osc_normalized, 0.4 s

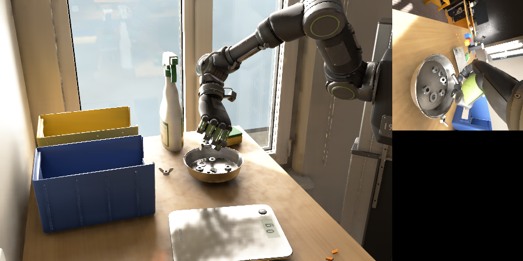R 375 -409 74, 42 -21 -88, 59 80 10, 2, tips 18 36 97, 22 59 96, 6 50 64, -12 47 58, -26 45 53. Camera 1200 -2 530, -81 -43 -40, -47 88 0

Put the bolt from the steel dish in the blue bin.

[0.141, -0.037, 0.097, 0.164, -0.117, -0.389, 1.00, 0.000, 0.000, 0.000, 0.000, 0.000, 0.000, 0.000, 0.000, 0.000, 0.000, 0.000, 0.000, 0.000, 0.000, 0.000]
